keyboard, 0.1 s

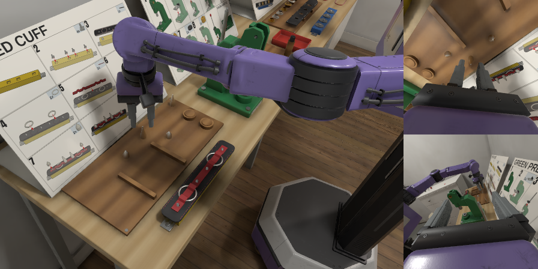R 154 299 964, -43 7 -90, -87 22 44, 94. L -92 509 536, 0 100 0, -99 0 -12, 30. Camera 574, 7 71 70, 100 -10 0

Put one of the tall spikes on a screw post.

L> f5
